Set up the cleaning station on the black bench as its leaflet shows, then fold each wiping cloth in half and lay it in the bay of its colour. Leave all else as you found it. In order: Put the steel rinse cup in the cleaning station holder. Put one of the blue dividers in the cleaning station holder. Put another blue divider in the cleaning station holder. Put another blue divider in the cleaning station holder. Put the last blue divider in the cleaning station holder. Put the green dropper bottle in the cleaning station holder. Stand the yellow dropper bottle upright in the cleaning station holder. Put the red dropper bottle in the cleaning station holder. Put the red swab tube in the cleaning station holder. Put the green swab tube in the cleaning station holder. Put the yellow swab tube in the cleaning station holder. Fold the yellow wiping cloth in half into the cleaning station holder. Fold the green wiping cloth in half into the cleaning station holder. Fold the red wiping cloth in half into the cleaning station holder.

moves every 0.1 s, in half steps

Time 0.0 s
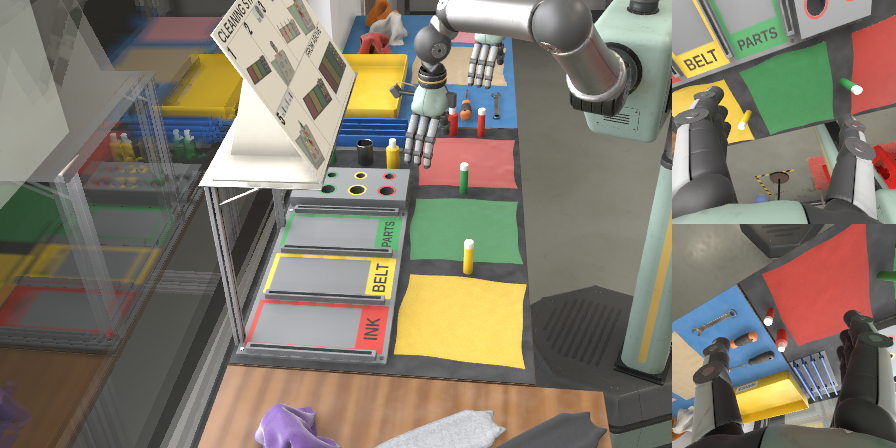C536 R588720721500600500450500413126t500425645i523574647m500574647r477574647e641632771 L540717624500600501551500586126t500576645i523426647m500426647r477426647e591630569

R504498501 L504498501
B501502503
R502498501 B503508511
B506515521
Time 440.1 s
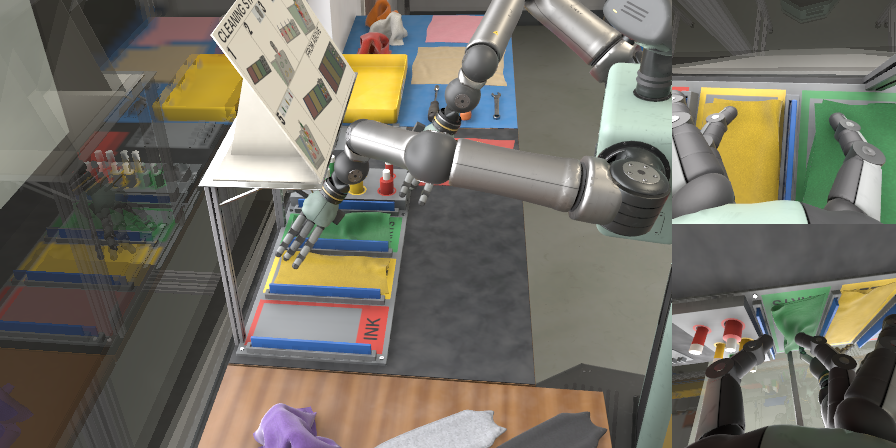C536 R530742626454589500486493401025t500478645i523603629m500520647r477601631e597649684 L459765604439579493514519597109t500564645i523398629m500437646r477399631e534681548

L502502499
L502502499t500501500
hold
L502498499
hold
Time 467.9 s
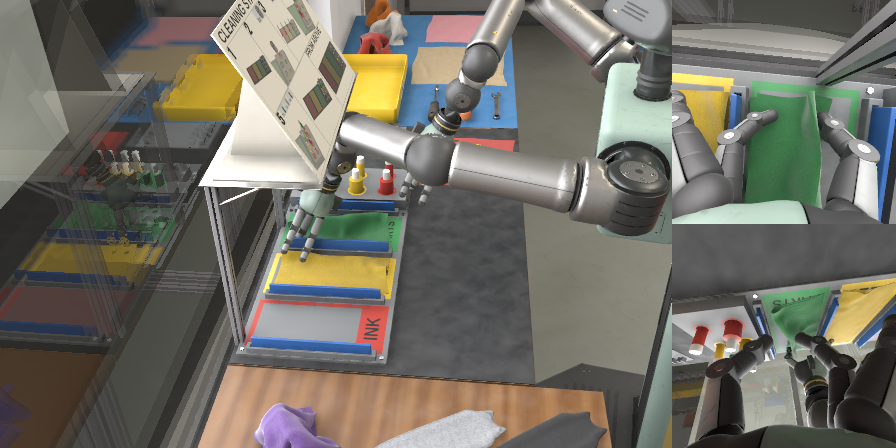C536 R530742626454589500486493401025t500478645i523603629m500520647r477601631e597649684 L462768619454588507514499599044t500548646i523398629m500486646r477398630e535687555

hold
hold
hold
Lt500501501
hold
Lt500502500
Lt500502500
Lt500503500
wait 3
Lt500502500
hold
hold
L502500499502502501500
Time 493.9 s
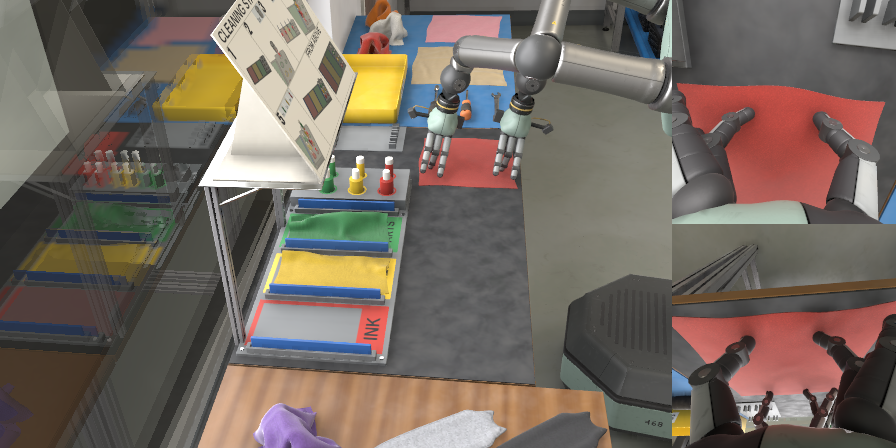C536 R594772695476597503486500401068t500457645i523603629m500542647r477601631e639666751 L548770702475597503514500599068t500544645i523398629m500458647r477400632e600677639

R502504501501500498500m500502500
hold
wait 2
Rt500503500m500497500r500502498 Lt500496500m500504500r500497497
Rt500507500m500493500 Lt500493500m500507500
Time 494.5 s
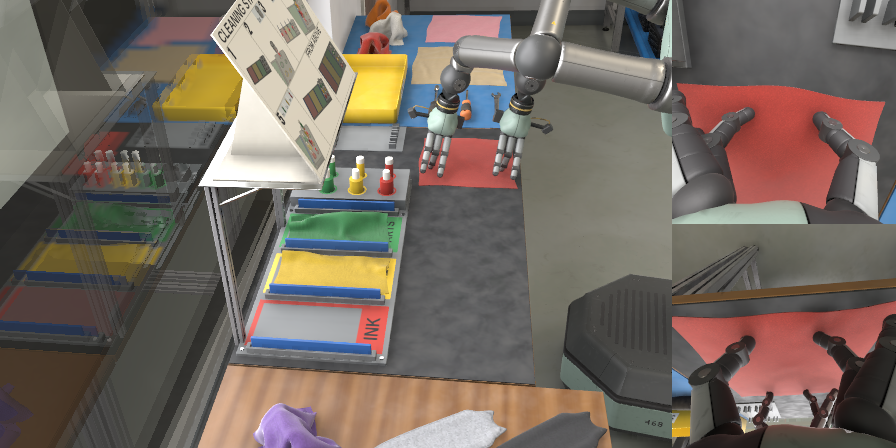C536 R594772695476597503486500401067t500457645i523603629m500542647r477601631e639666750 L548770702475597503514500599068t500544645i523398629m500458647r477400632e600677639

Rt500510500m500490500 Lt500490500m500510500
Rt500502500m500497500 Lt500499500m500502500r500497497
Rt500505499i500497503m500492499r500501499 L502504501t500496499i500502502m500508499r500498498
Rt500509499i500494505m500487498r500497502 Lt500493499i500505504m500514498r500501501
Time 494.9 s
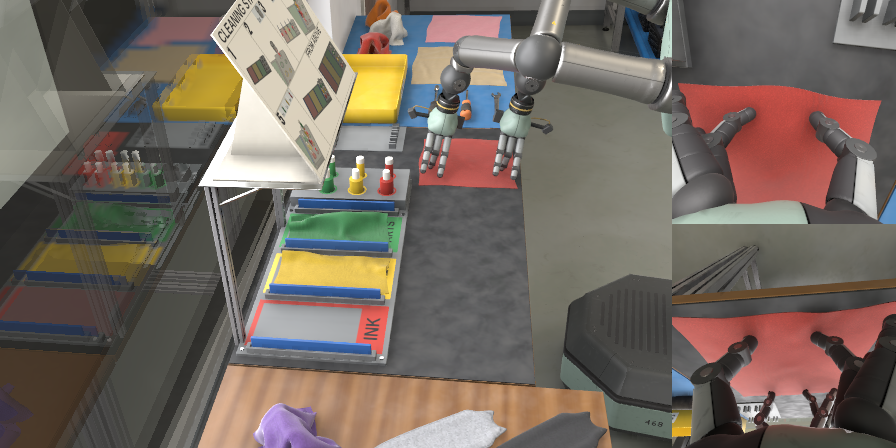C536 R594772695476597503486500401062t500459645i523602629m500539646r477600632e639666750 L548770702476597504514500599062t500540645i523398629m500459647r477401633e600677639

Ri500494505m500486498r500494505 Lt500492499i500506505m500515498r500504504
Rt500510499i500494505m500488498r500494505 Lt500491499i500506505m500513498r500506504
Rt500511499i500494505m500492499r500496503 L503504497498500499500t500489499i500506505m500509499r500506504
Rt500512499i500493505m500494500r500496503 Lt500489499i500507505m500507499r500507504
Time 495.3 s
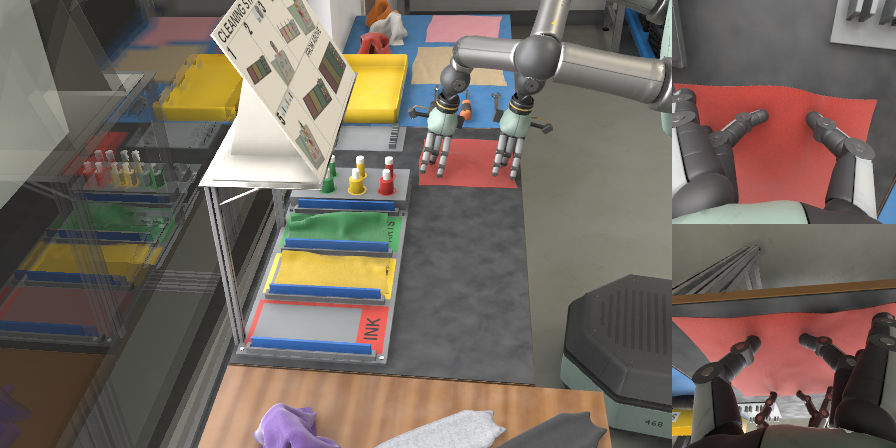C536 R594772696476597504486501401042t500464644i523595635m500524644r477593638e639666750 L548770703476597504514499599041t500534644i523405635m500475644r477408637e600677639

R502498499500500500500t500512499i500493505m500495500 L502498499500500500500t500489499i500507504m500506500r500507504
Rt500511499m500495500 Lt500490499i500507504m500505500r500507504
R500500500t500509499i500495503m500494499r500499501 Lt500491499i500507504m500506499r500507504
Rt500508499i500497502m500494499 L502498501t500492499i500507504m500506499r500507504
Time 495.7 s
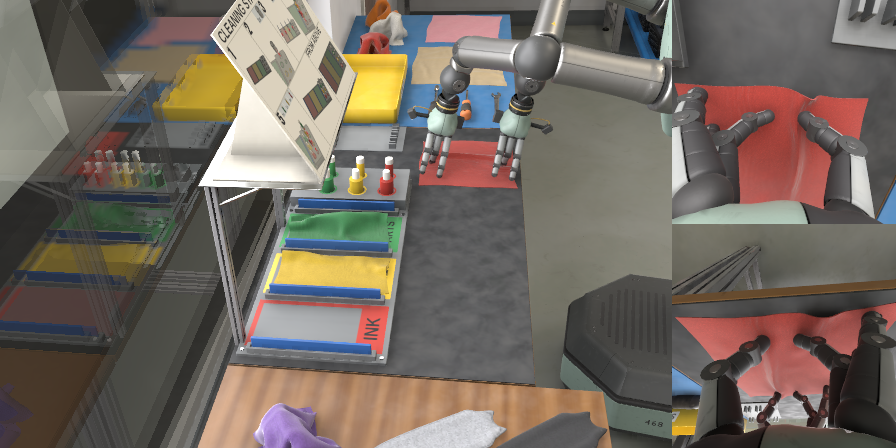C536 R594772696477597505486501401024t500475643i523588640m500518644r477590640e639666750 L548770702476597504514499599024t500524644i523414641m500482644r477415641e600677638

Rt500507499m500494499 Lt500493499i500507504m500506499r500507503
Rt500497502i500502498m500508503r500503498 Lt500503502i500499500m500492503r500499499
Rt500492502i500514489m500513503r500510492 Lt500509502i500483489m500487503r500482488
Rt500489502i500516487m500515503 Lt500515502i500482488m500485503r500478485
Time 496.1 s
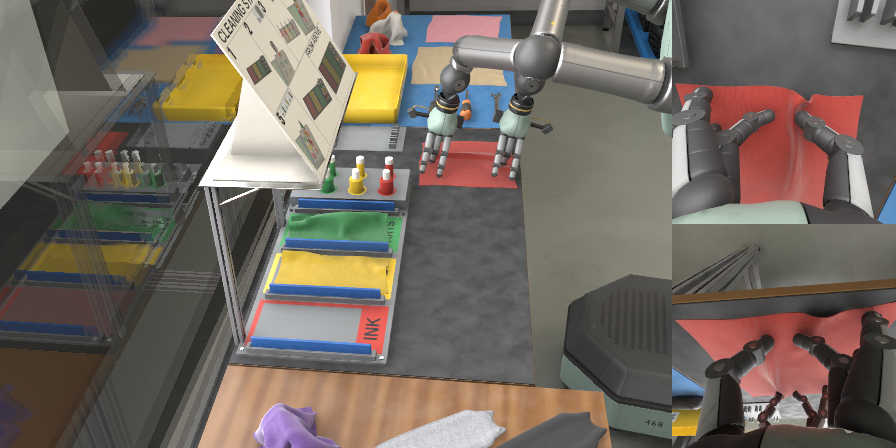C536 R594772696477597504486501401024t500478644i523591638m500520646r477592638e639666750 L548770703476597504514499599026t500523644i523413641m500479646r477412640e600677639

Rt500488501i500512490m500510501r500507494 Lt500514501i500485488m500491501r500485489
Rt500489501i500505496m500509501r500506495 Lt500512501
Rt500491501i500501499 Lt500508500m500496500
Rt500493501m500507501 Li500498499m500496500
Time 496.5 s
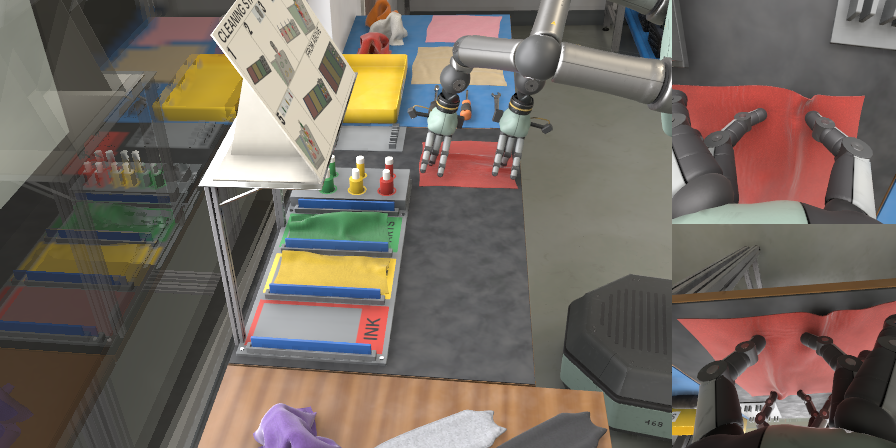C536 R594772696476597504486501401042t500468645i523603628m500528646r477596635e639666750 L548770703476597504514499599045t500535645i523399629m500472646r477398630e600677639

Rm500507500 Li500500501
Rt500496500r500504497 Lt500501500i500500501m500496500
Lt500499500m500497501
Rt500498500m500503501r500504496 Lt500498500m500497501
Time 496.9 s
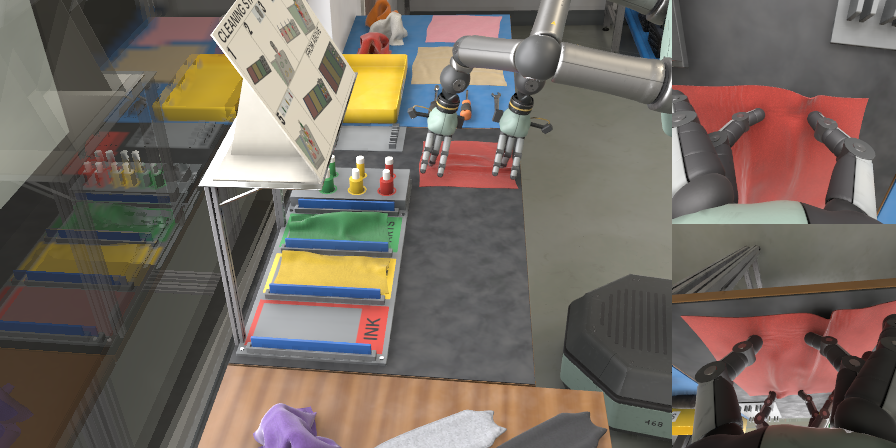C536 R594772696476597504486501401049t500465645i523603629m500532646r477599632e639666750 L548770703476597504514499599050t500537645i523398630m500470646r477398630e600677639

Rt500499500r500503497 Lt500497500i500499499
Rt500500501 Lt500496500i500498498
Rt500498500m500503501r500502498 Lt500499500m500501500
Rt500503500i500499501m500496500r500500501 Lt500495499i500500499m500508499r500501501
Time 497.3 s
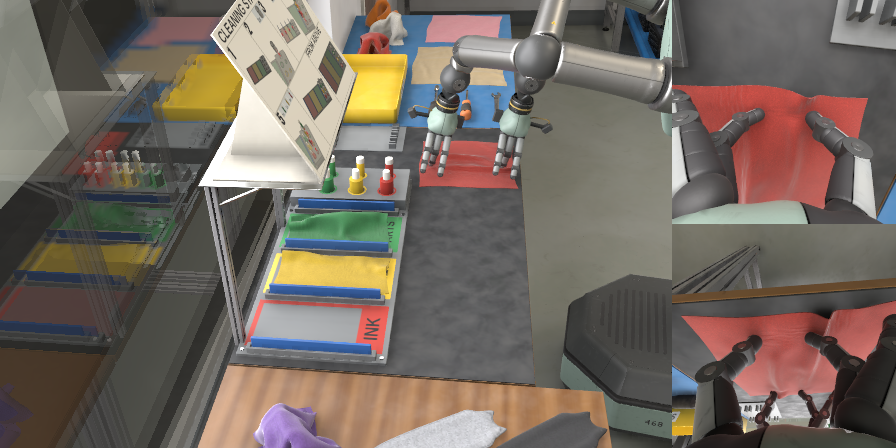C536 R594772696476597504486501401050t500465645i523603629m500532647r477602629e639665750 L548770703476597504514499599047t500535645i523399631m500470646r477398630e600677639

Rt500507498i500496503m500490498r500495504 Lt500492498i500504503m500513497r500505504
Rt500510498i500494505m500487497r500494505 Lt500491498i500506505m500513497r500508507
Rt500510498i500494505m500488497r500491507 Lt500499500i500498498m500494501r500498498
Rt500500501i500503498m500506502r500503498 Lt500502501i500494495
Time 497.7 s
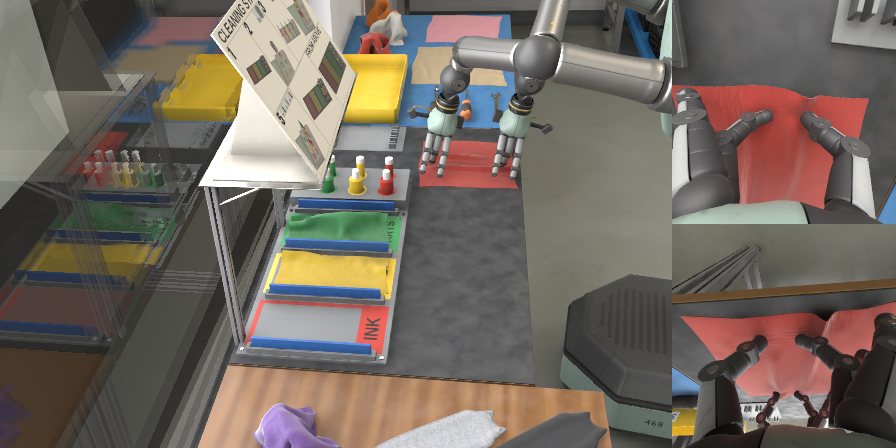C536 R594772696477597504486501401030t500472644i523597633m500520644r477592638e639666750 L548770703476597504514499599034t500529644i523405636m500477645r477401632e600677639

Rt500496502i500505496 Lt500504502i500494495
Rm500509502r500508494 Lt500504502m500495501
Rt500495501 Li500496497m500496501
R501500502493500502500m500505501r500504496 L501500502494500500500i500496496m500498501
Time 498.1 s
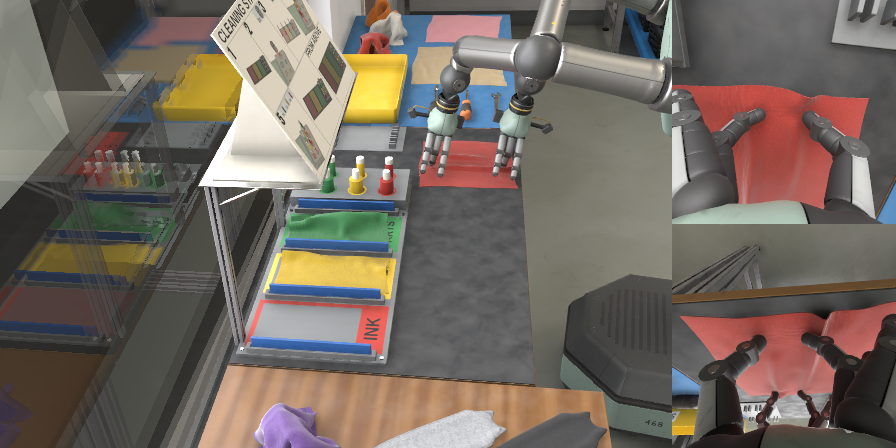C536 R594772695476597504486501401041t500469645i523602629m500529646r477599633e639666750 L548770702476597504514500599043t500531645i523401632m500470647r477398629e600677638

R503498505484500504500t500496501r500504496 L501500502485500502500i500496496m500499500
R501500509487500502500m500501500 L503500505487500502500
R501504509494500500500t500497501 L504504507t500502500
R503504511t500495501 L503504509
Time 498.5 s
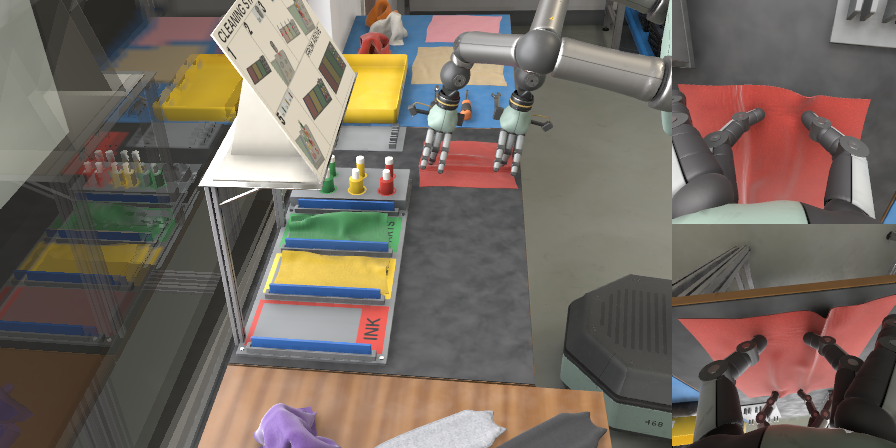C536 R594771696475597497487493401042t500471645i523602629m500530647r477602629e640666756 L548770703475597498514506599042t500529645i523398629m500470646r477398629e601676644

R502504515 L503502511
R502502520 L504502516t500505501
R504502520t500493501 L505502518t500506501
R505502518t500493501 L505502518
